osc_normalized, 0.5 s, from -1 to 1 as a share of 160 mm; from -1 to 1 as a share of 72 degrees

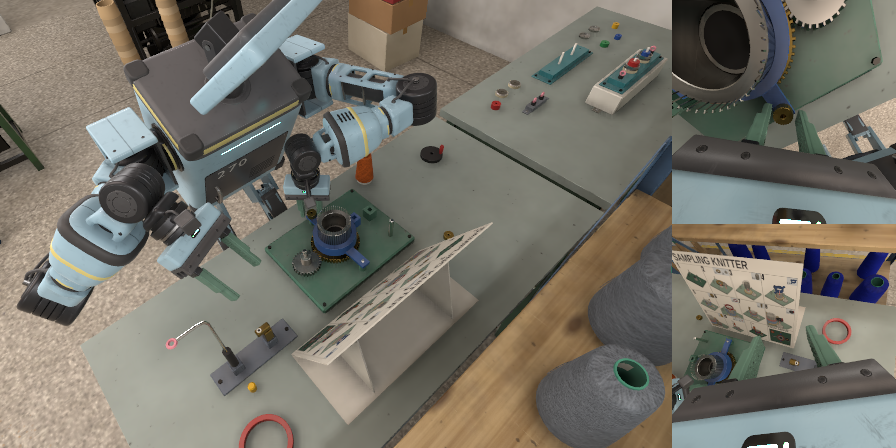R 530 -244 1176, 63 31 -71, 44 -90 0, 60. L 315 47 916, 0 0 -100, -71 -71 0, 34. Base. Camera 912 -336 1750, -49 38 -78, 66 75 -4

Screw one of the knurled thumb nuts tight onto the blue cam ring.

[0.000, 0.000, 0.000, 0.000, 0.000, 0.000, -0.09, 0.000, 0.000, 0.000, 0.005, -0.006, 0.479, 0.38, 0.000, 0.000, 0.000]
